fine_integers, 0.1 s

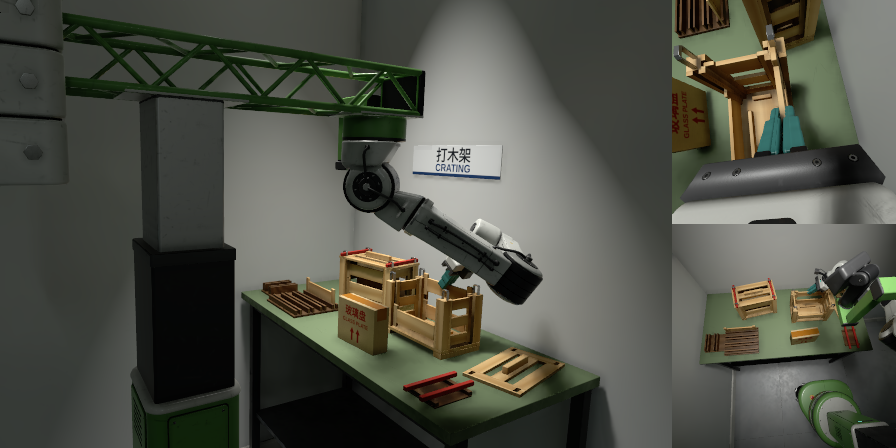R 772 196 971, 0 62 -79, 100 0 1, 7. Base. Camera -311 -879 1355, 53 84 -14, 85 -53 3
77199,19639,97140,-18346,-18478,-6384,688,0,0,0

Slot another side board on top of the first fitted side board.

77211,19601,95565,-18359,-18486,-6377,0,6,-8,1
